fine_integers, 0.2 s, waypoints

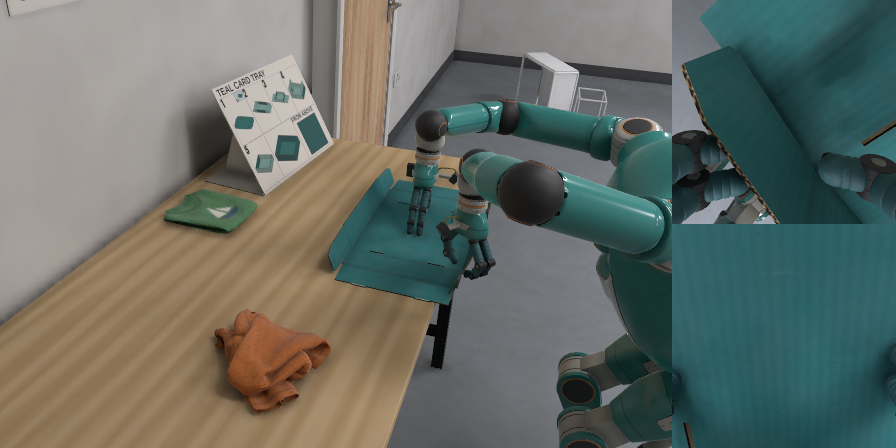R 559 -98 816, 0 0 -100, 2 100 0, 126, tips 0 -76 145, 12 75 146, -12 74 146. L 430 139 831, 0 0 -100, 72 -69 0, 38, tips 0 28 129, 12 -27 131, -12 -27 130. Base. Camera 383 1286 1548, 24 -84 -48, -96 -29 3
55891,-9816,81603,-365,-31405,-62,12610,0,-7587,14515,1152,7456,14635,-1152,7444,14649,43023,13922,83140,-28859,-12370,-43,3806,0,2842,12944,1151,-2686,13059,-1151,-2663,13048,0,0,0

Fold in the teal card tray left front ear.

55885,-9822,80703,-370,-31343,22,11874,0,-7230,14657,1151,7260,14723,-1151,7244,14749,44400,13570,83740,-29515,-10714,-44,3761,0,2856,12942,1152,-2646,13054,-1152,-2640,13053,5,2,1
